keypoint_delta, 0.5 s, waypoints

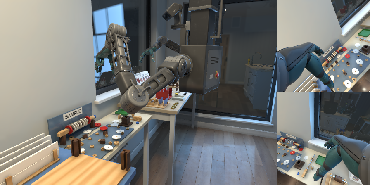R 69 77 1592, -15 91 -39, -94 0 35, 96, tips 15 -12 123, 21 106 124, 4 106 125, -13 107 122. L -179 106 1017, 0 100 0, 79 0 -62, 96, tips 15 12 123, 23 -106 124, 6 -106 125, -10 -41 66. Base. Camera 557, 0 22 98, 100 0 0

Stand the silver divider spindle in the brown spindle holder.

R500500500t500500500i500500500m500500500r500500500 L516541551464500512535500487t500478501i500524501m500522500 B500499500
